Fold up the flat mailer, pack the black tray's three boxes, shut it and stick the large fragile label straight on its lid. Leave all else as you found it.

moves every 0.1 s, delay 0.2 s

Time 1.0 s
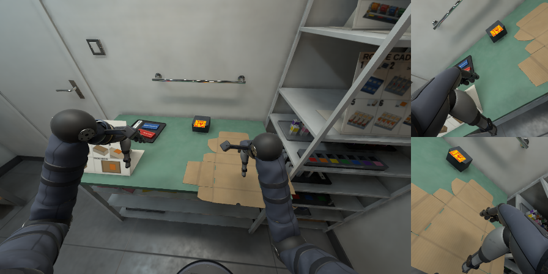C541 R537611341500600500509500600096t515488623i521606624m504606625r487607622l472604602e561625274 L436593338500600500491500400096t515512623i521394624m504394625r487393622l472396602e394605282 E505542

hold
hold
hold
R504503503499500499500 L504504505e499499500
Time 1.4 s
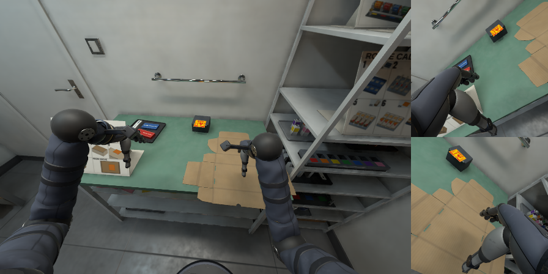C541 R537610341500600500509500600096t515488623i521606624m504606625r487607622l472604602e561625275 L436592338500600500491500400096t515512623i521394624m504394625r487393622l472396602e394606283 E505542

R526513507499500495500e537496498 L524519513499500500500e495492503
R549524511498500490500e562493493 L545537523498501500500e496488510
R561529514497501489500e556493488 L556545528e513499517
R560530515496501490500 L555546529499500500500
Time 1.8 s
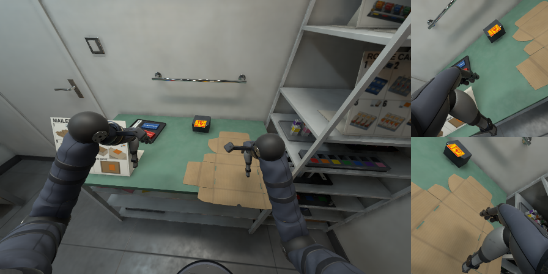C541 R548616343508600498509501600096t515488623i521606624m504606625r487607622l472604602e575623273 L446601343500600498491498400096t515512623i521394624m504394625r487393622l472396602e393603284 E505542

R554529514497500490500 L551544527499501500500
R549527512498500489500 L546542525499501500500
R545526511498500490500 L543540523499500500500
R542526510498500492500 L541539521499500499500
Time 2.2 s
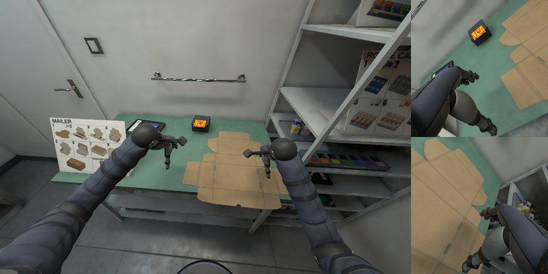C541 R572628349523597493510505599096t515488623i521606624m504606625r487607622l472604602e589621267 L467619354499600495490495401096t515512623i521394624m504394625r487393622l472396602e407608291 E505542

R537525509498500493500 L537537519
R531524508499501494500 L531535517500501500500e531511502
R522523506499500495500 L525533514
R514521505500500497500 L520531511500500500500
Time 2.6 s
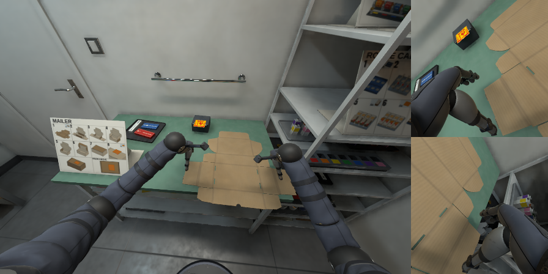C541 R589639353533594489511507599096t515488623i521606624m504606625r487607622l472604602e595619263 L483635363499600493489493401096t515512623i521394624m504394625r487393622l472396602e421613294 E505542

R507519503500500498500 L512527507
R502518502 L505523504
R500517502 L501521502
R499516501 L500519502
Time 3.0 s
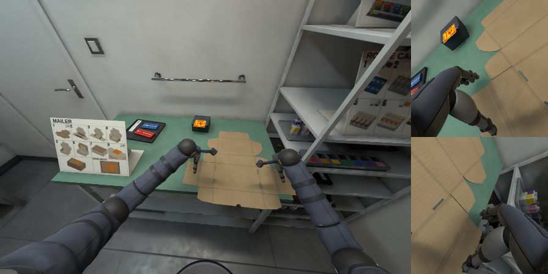C541 R593648355537592489511508599096t515488623i521606624m504606625r487607622l472604602e595620262 L488647366499600493489493401096t515512623i521394624m504394625r487393622l472396602e427616293 E505542

R500515501 L500517501
R500514501 L500515501
R500509500 L500509500
hold
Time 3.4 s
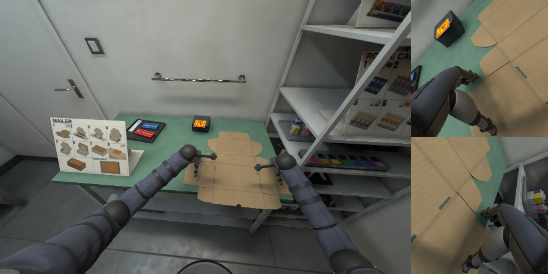C541 R593655355537592489511508599096t515488623i521606624m504606625r487607622l472604602e594621261 L489655367499600493489493401096t515512623i521394624m504394625r487393622l472396602e428618291 E505542

hold
hold
R501504500 L500506500
R501506500i502499500 L500508500
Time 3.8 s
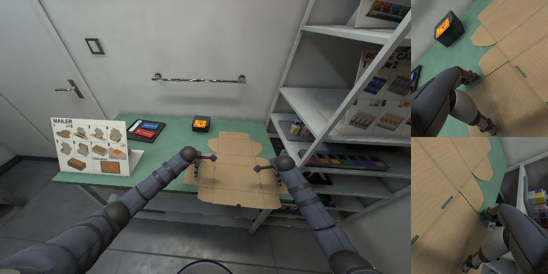C541 R593655356537592490511507599096t515488623i520606624m504606625r487607622l472604602e594622261 L489655367499600494489494401096t515512623i521394624m504394625r487393622l472396602e428618291 E505542

R501506500 L500508500m500499501
hold
Ri502498501
Ri503497502
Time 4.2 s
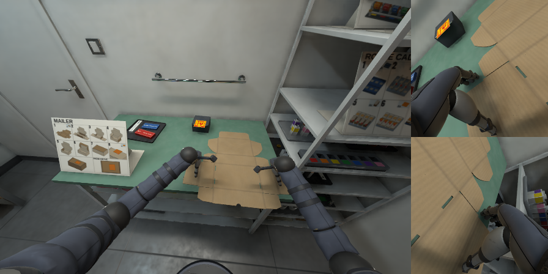C541 R593655356537593491511505599096t515488623i520607623m504606625r487607622l472604602e594622261 L489655368499600496489496401096t515512623i521394624m504394625r487393622l472396602e428618292 E505542

R499505500 L498507499
R490502497 L488504496m501498501
R479499493i503497501 L477501492
R472498490 L470500489
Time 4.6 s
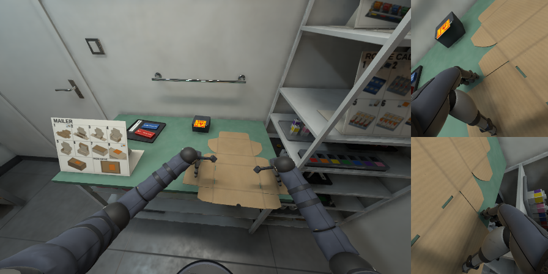C541 R592655355537593491511505599096t515488623i520606624m504606625r487607622l472604602e593622260 L487655367499600496489496401096t515512623i521394624m505392625r487393622l472396602e426618290 E505542

R471498488 L470500486m499503501
R472499487499499500500 L472500484498499500500m499504501
R475500486i502503499 L474501483m499504501
R476500485499499500500i501505498 L476501481
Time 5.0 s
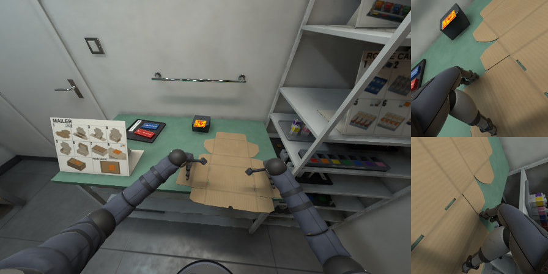C541 R582654351537592490511507599096t515488623i522601626m504606625r487607622l472604602e590624259 L477655362499600494489494401096t515512623i521394624m505391626r487393622l472396602e418619286 E505542

R476500484i501506498 L476501480499499500500m499503501e475496483
R476500483499499500500 L476501479m499503500
R478500484500498501500i500506498 L478501480498499500500
R488500490500499501500 L487501487m499503500
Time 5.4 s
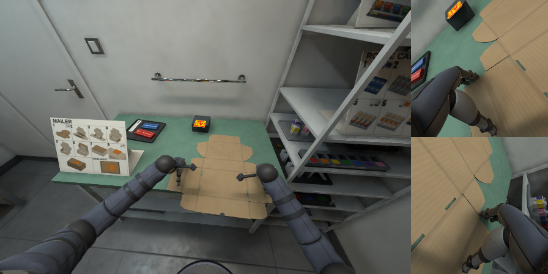C541 R571655344537592490510507599096t515488623i522604625m504606625r487607622l472604602e586627255 L467655354500600494491494401096t515512623i521394624m504393626r487393622l472396602e408618278 E505542

R496498496 L495498496
R498485501501500501500 L498485507500501500500
R496472501503499502500i499498501 L496471515502503498500m500501500
R488473494507497505500e505500496 L493472518506509496500m501498500
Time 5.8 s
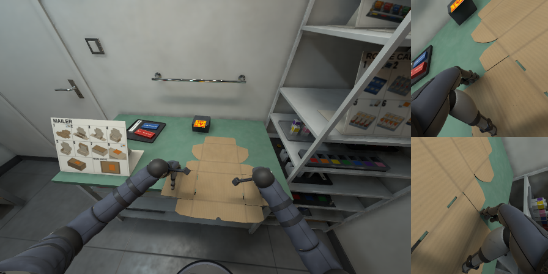C541 R567654340536593490509507599096t515488623i522608623m504606625r487607622l472604602e584629253 L462654350500600493491493401096t515512623i521394624m503395626r487393622l472396602e401617274 E505542

R480483486512496508500 L492482518509514493500
R472490479517495512500 L491489519512519490500
R467492476520494514500 L492492519514523488500
R468495476520494514500 L492494518514522488500
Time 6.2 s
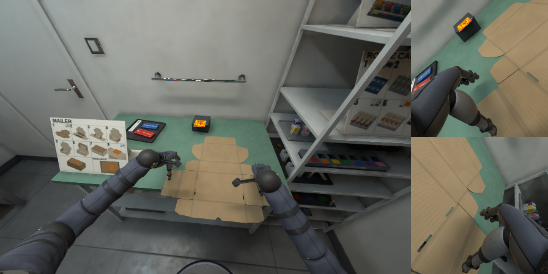C541 R558643336525596509503490599096t515488623i521606624m504606625r487607622l472604602e586630245 L459643359509599505471507405096t515512623i521394624m504394626r487393622l472396602e394611275 E505542

R471498477518495513500 L492497515513520489500
R472499478517495513500 L493499514512519490500
R479500484513496509500 L494499511509513492500
R491500493506498504500 L496498506505505496500
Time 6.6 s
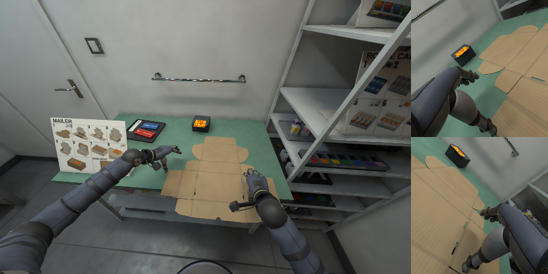C541 R545641328507594534500466594096t515488623i521606624m504606625r487607622l472604602e585631228 L457642366526595516448528419096t515512623i521394624m504394626r487393622l472396602e387605273 E505542

hold
R501501501 L501501500
hold
hold
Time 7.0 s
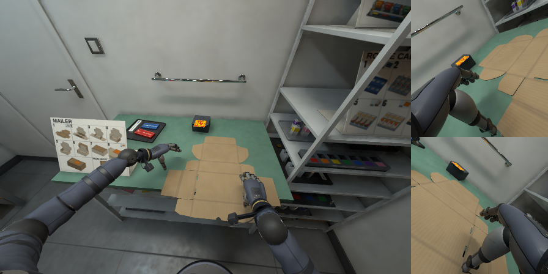C541 R541641326500591542500458591096t515488623i521606624m504606625r487607622l472604602e585630218 L456641368532592520444536426096t515512623i521394624m504394626r487393622l472396602e385603273 E505542

hold
L500500499
hold
hold
hold
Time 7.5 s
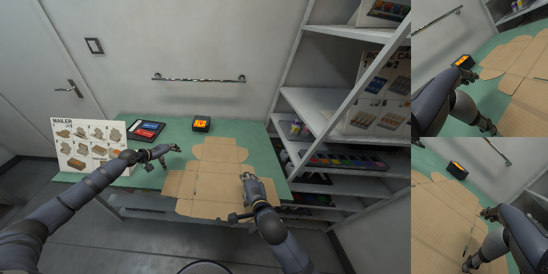C541 R541641326500591542500458591096t515488623i521606624m504606625r487607622l472604602e585630218 L456641368532592520444536425096t515512623i521394624m504394626r487393622l472396602e385603273 E505542

Lt507496501i500497499m500499499
Lt537473501i501488494m500490498r500496499
Lt558443487i504472483m500477494r498487495l497496497
Lt552418467i505467476m500463485r496472485l494491493
Lt513411453i504475480m500468483r496469480l490484486
Lt484434461i502487488m500477483l491484485
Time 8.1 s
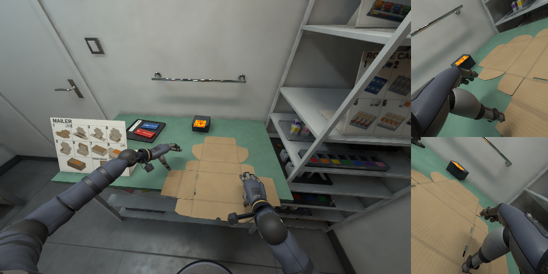C541 R541641326500591542500458591096t515488623i521606624m504606625r487607622l472604602e585630218 L456641368532592520444536425085t562477620i523377616m504378622r487385619l471395602e385603273 E505542

Lm500489490r498488489l493487486
Lt489489494i501496496m500494494l497494493
R500500499t500501500i500499500m500499500r500499500 Lt494496499i501500499l498496495
R490501494506499500500t500509501i500491501m500491500r500491500l500493504 L500504501500501499500i500499499r500499499l499498497
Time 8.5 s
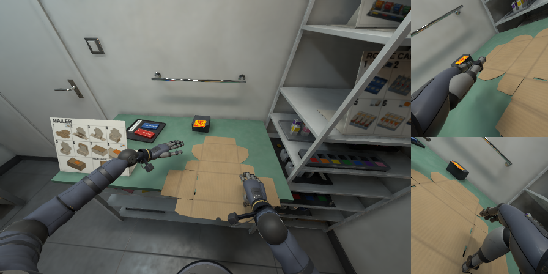C541 R541641326500591542500458591096t515488623i521606624m504606625r487607622l472604602e585630218 L456641368532592520444536425031t562400577i526360601m504349604r483358600l462381590e385603273 E505542

R474503487515498501500t500512501i500484501m500488500r500488500l500491505 L500510504501502499500t497498499i500498497
R464505481521497501500t500515501i500485501m500488500r500488500l501491504 L500514505502502498500l499498497
R463504480521496501500t500513500i500487500m500488500r500488500l501490504 L500514505502502498500i500498497
R472505485516497500500t500513500i500487500m500488500r500488500l500491503 L500513505502502498500i501498497l500498497
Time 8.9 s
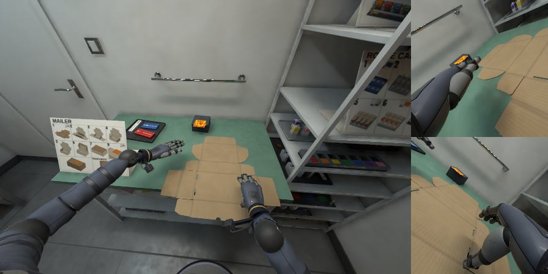C541 R534642323498584554499446584083t515498624i521594625m504597625r488597622l472597606e575629205 L456644369534592520443537427029t556396575i526358599m504347602r482355598l461379588e387604273 E505542

R482505491512498500500t500513500i500488500m500488500r500488500l500487502 L500512505502502498500t501500500l500498497
R485507493508498500500t500513500i500488500m500488500r500488500l500487501 L501512505501502499500
R484510492506498500500t500511500i500488500m500488500r500488500l500489500e486494490 L501511505501502499500
R487513493506499501500t500509500i500488500m500488500r500488500l500490499e531505509 L500513506502502498500t499500500
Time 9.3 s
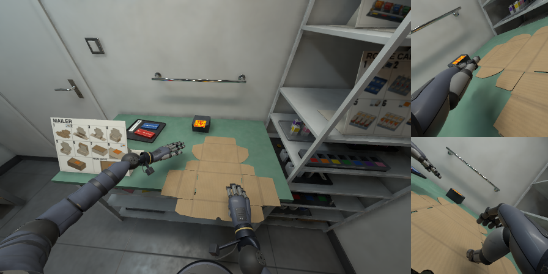C541 R523643318496570572496428569052t515513624i521579625m504582625r488583622l473584610e553625190 L456649371537590521442541430029t557396574i527359600m504347602r482355598l461379588e390608274 E505542

R496522497505499501500t500509500i500488500m500488500r500488500l500490500e549510522 L500520508502503498500t498499500
R502529500t500509500i500495500m500488500r500488500l500489500e537508522 L502524510503504497500
R501526501t500510500i500495500m500495500r500495500l500495500 L501525511503505497500t499500500
R499517500t500502500m500495500r500495500l500495500 L499522508503504498500
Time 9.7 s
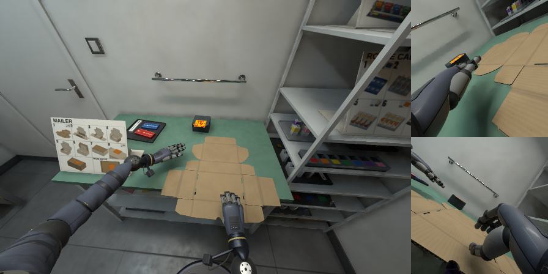C541 R519651316494564576495423564026t515525624i521564626m504568625r488568622l472570609e567627197 L457657374541589522440544433029t557396574i527359600m504347602r482355598l461379588e398613276 E505542

R499507500t500502500l500497500 L499511504
Rt500501499i500497499m500497499 Lt500499500
Rt501507498i500494498m500496499 L501499500500500500500
Rt501511496i499492497m500496498
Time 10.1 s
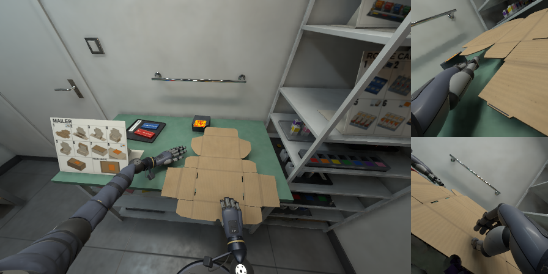C541 R519657315494564576495423564012t515533624i521561626m504561626r488561622l472564609e570628199 L457664377545586523439548438029t556397574i527359600m504347602r482355598l461379588e404616278 E505542

Rt501509497i499494498m500497499
R500501501t500504499i500498499 Lt501500500
Rt499488505i501506502m500503501 Lt500501500
Rt499485505 L499500501t501500500
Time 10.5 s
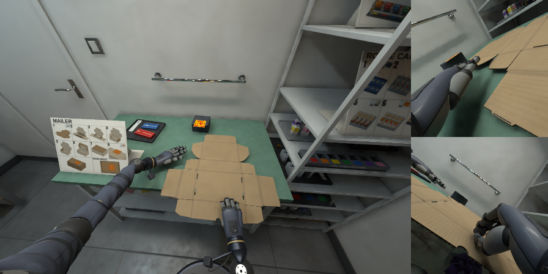C541 R519657315494564576495424564000t516544620i520555623m504558624r488561622l472563609e569628199 L457663377545586523439549438028t556396574i527359600m504347602r482355598l461379588e404616278 E505542

Rt499484505 Lt497499500
Rt499486504m500501501 Lt493497500
Rt499490502 Lt495498500
Lt499500500
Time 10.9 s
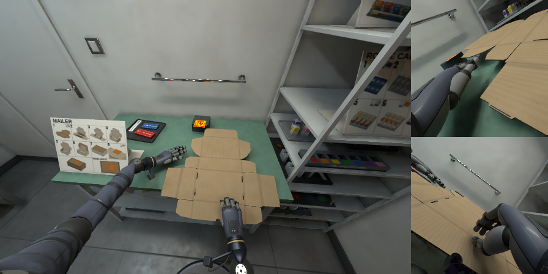C541 R519657316494564576495424564011t515534624i521560625m504560625r488561622l472563609e569628199 L457663377545586523439548438029t557397574i527359600m504347602r482355598l461379588e404616278 E505542

Rt499497500
Rt500499500 Lt503501500
Rt500500499 L500502501
Rt500501499 L499513508505501504500
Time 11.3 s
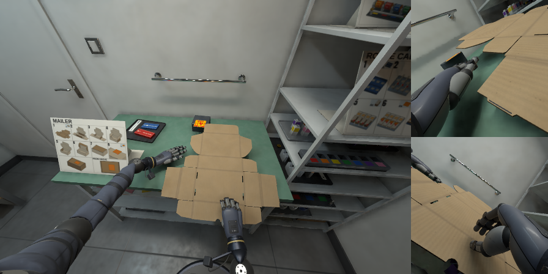C541 R519657316494565576495424564018t515527626i521561625m504561625r488561622l472563609e569628199 L457663377545586523439548438028t553395574i527359600m504347602r482355598l461379588e404616278 E505542

Rt500502499 L499523516511503509500
Rt500503500 L509520524511503509500
Rt500503500 L520510529507502507500t501500500
L528503526504501504500
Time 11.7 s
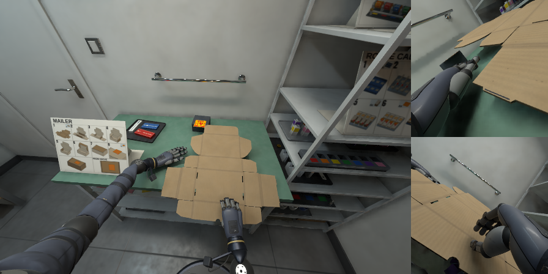C541 R519657315494565576495424564016t515529625i521561625m504561625r488561622l472563609e570628199 L457670382539587531433549444028t556396574i527359600m504347602r482355598l461379588e412618284 E505542

Rt500502500 L533502518502500502500
L536502510t497499500e520498512
L538501505501500501500e517499508
L541500502
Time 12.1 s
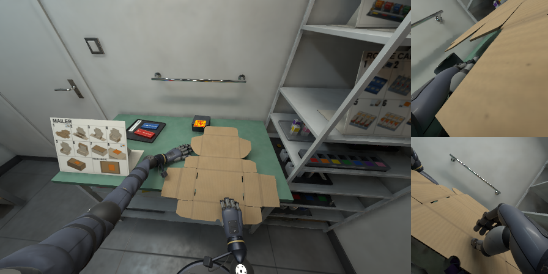C541 R519657315494565576495424564012t515533624i521561625m504561625r488561622l472563609e569628199 L469672392535587534430549448029t557396574i527359600m504347602r482355598l461379588e424616292 E505542

R500499501 L542500500t501501500
R498487507t500498500 L528500500
R495474516e490504506 L510500500
R487474532501500500500e496513531
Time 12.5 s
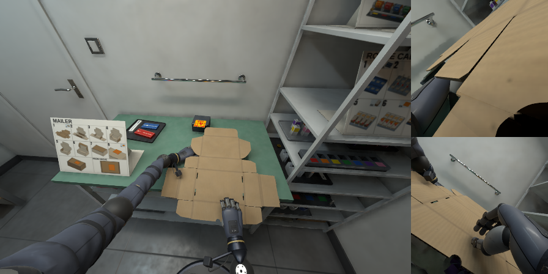C541 R519657316494565576495424564011t515534624i521561625m504561625r488561622l472563609e569628199 L485672393534587535430549448028t554395574i527359600m504347602r482355598l461379588e430616294 E505542

R478483547502500500500e502519558
R475496553504500500500e504516571
R477504549505500500500e501509567
R485510532505500500500
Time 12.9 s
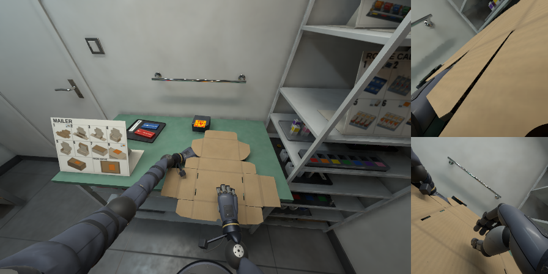C541 R514647329494563577495423563013t515533624i521561625m504560625r488561622l472563609e567633212 L487672393534587535430549448029t556396574i527359600m504347602r482355598l461379588e432616294 E505542

R493513514
R497516503501500501500
R499518502501500501500 Ll499498497
R499515502
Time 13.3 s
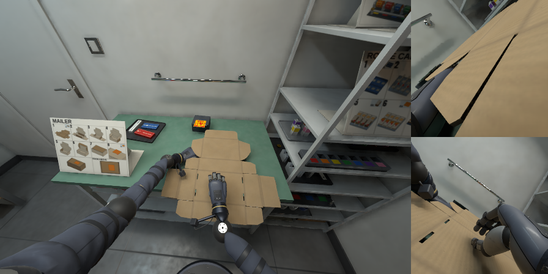C541 R507652344494558581495419558010t515535624i521561625m504560625r488561622l472563609e566636232 L487672393534587535430549448029t556396574i527359600m504347602r482355598l461379587e432616294 E505542

Rt501491503
Rt500487504
Rt501484505
Rt501481505 L500498501
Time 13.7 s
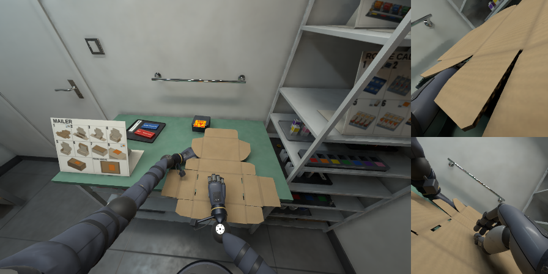C541 R506655344494557582496418557002t515544621i521561625m504560625r488561622l472563609e566636234 L487672393535587535430549448029t556396574i527359600m504347602r482355598l460379588e432616295 E505542

Rt501479505 L501485500500506500500
Rt501478505 L503469497500513500500
Rt501476505 L503462492498517499500t502501500
Rt501474505 L504465486496518499500t500500501
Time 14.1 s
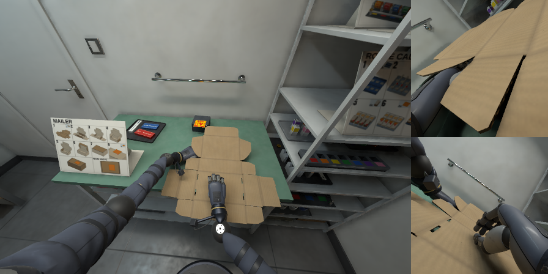C541 R506654344494557582496418557003t515543622i521561625m504560625r488561622l472563609e566636234 L487668393537587534427549453029t556396574i527359600m504347602r482355598l460379588e431616295 E505542

Rt502472505 L505471479495519499500t499500500
Rt502471505 L506476473495519498500t497498500
Rt502472504 L506483467496517499500t499499499e484497498
Rt502471504 L505487464498514500500t499499500e480501491
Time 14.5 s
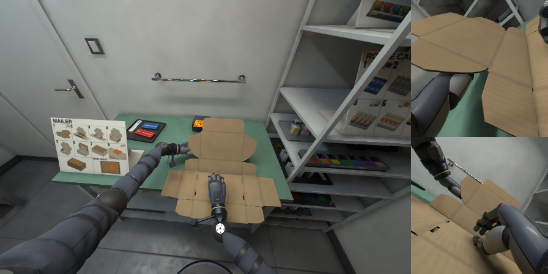C541 R507654344494557582496418557007t515539623i521561625m504560625r488561622l472563609e566636234 L490653383547587516417549475028t554396575i527359600m504347602r482355598l460379588e423610298 E505542

Rt501471503 L501495461499508500500t502500499e476507481
R500509499t501470503 L498501461t503501500
Rt501470503 L497505466t503501500
Rt501469503 L497506473
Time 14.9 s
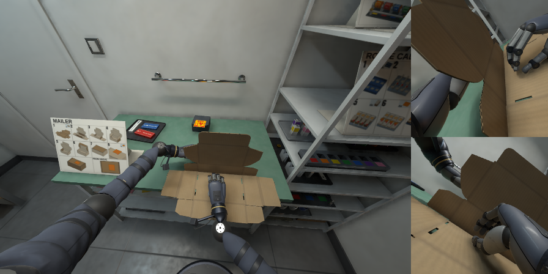C541 R507654345494557582496418557008t515537624i521561625m504560625r488561622l472563609e566636234 L491649368548587508414549485027t553395574i527359600m504347602r482355598l460379587e416611294 E505542

L498507481t503501500
Rt501468502 L499508489
Rt501468502 L501500514500501500500
Rt501467502 L503492541500500500500t504501500
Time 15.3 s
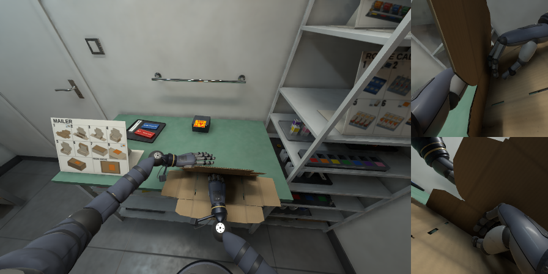C541 R507653345494556582496417556009t515536624i521561625m504560625r488561622l472563609e566636234 L490652357548587508414549485027t553395574i527359600m504347602r482355598l460379587e408615284 E505542

L501493557500495500500t504502500
Rt501467502 L496504557500489500500t504502500
Rt500466502 L484513548502483501500
L470519537504478502500
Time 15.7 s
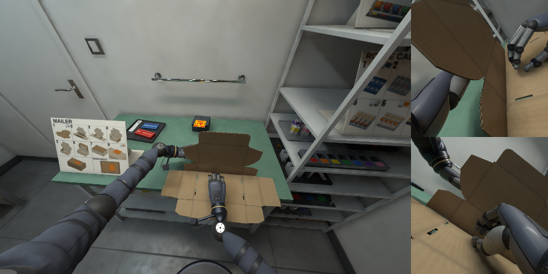C541 R506653345494556582497417556010t516535624i521561625m504560625r488561622l472563609e566636234 L490650377548587511416549478029t558397574i527358600m504347602r482355598l460379587e420611297 E505542

Rt500465502 L454517524504477502500e481507483
L444512513503478501500t498499500e470507477
L440507506502481501500t497499500e467504475
R500510498t499466502 L443502500501485501500
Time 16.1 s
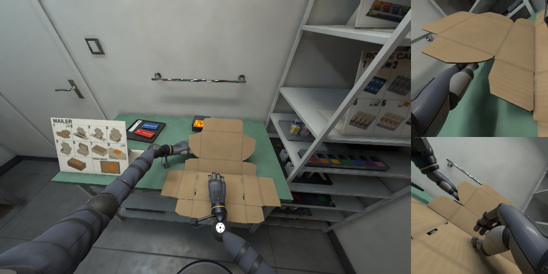C541 R507653345494556582497417556010t516535624i521561625m504560625r488561622l472563609e566636234 L472657389540587529425549455030t558397574i527358600m504347602r482355598l460378587e414613292 E505542

R500503498498499499500 L459487490499493501500
R501494498 L479473479496501501500l500498497
R502487497498500499500e504499497 L489465474494504501500
R502484497498500500500t499477500e508498502 L491467473494504502500
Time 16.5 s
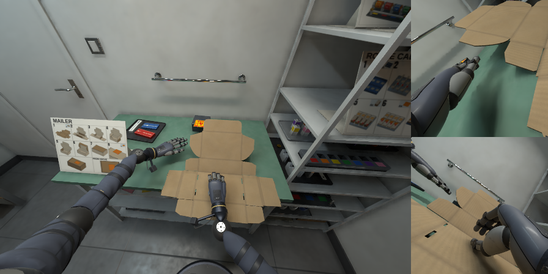C541 R507651345494557582496418557020t516525626i521561625m504560625r488561622l472563609e566636233 L455651384535588532430547446029t556396574i527358600m504347602r482355598l460378587e400610282 E505542

R501490499t499487499e507499503 L494479483496503501500
Rt499499500e503500502 L498492494
R500499500t500508500
Rt500513500
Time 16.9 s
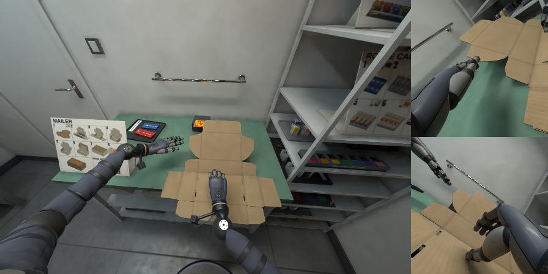C541 R507647344494559581496419558039t515506626i521561625m504560625r488561622l472563609e568635234 L452642377534590526428543446029t556396574i527358599m504347602r482355598l461379587e391605279 E505542

Rt500521499
Rt500519498 Li500499499l500499499
Rt500514498 Lt510507504i499504504m500502502
Rt500507499 Lt523532520i497516514m500512511r501505505l501500500
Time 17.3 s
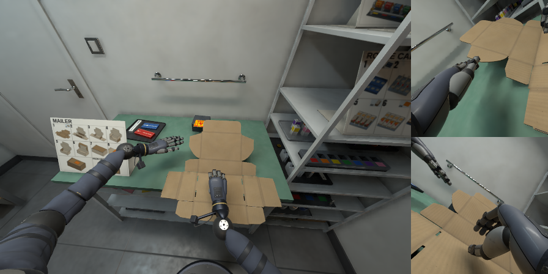C541 R507646344494559581496419558023t515522626i521561625m504560625r488561622l472563609e569635234 L452642377535590525428543446029t556396574i527358599m504347602r482355598l461379587e391605279 E505542

Lt515562538i495528521m500526518r503517514l503506506
Lt481586546i495528519m500534517r504524518l507510511
Rt500501500 Lt446585533i497518511m500533512r503524515l508511511
Lt449559514i499512505m500523506r502516509l508512510
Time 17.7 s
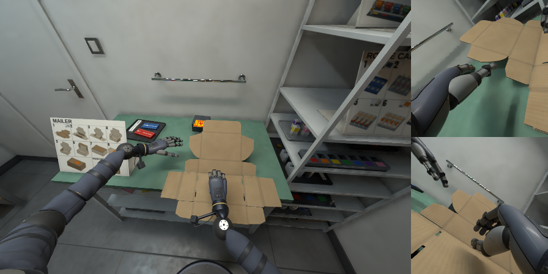C541 R507646344494559581496419558013t515532625i521561625m504560625r488561622l472563609e569635234 L452642377535590525428543446059t573451610i522383619m504371619r485370610l464383592e391605279 E505542

Lt467530500r501515506l505508506
Lt488514497
R502500499498500499500t500496500i500504500m500504500r500504500l500504500 L500500499500499501500t492506498l501502501
R508496496490500499500t500488500i500512500m500512500r500509500l500510500 L500500495498496503500t494503499
